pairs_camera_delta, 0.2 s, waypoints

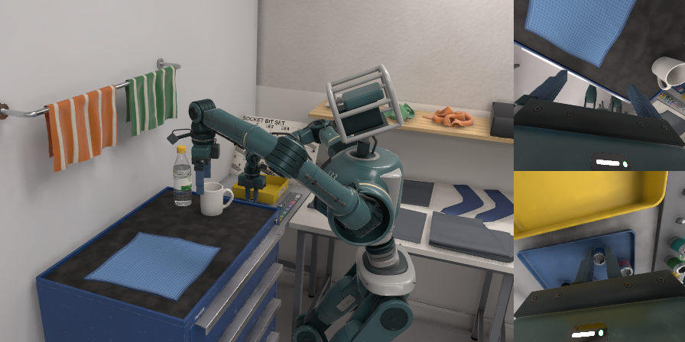R -22 130 2207, -2 93 37, 93 16 -33, 21. L -152 31 1490, -2 93 37, 7 -37 93, 110. Base. Camera 973, 2 -93 -37

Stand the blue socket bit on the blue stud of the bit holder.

R: position x=+0 y=-14 z=-6 grip=-21 | base forward=+0 left=+0 turn_left=+0.0
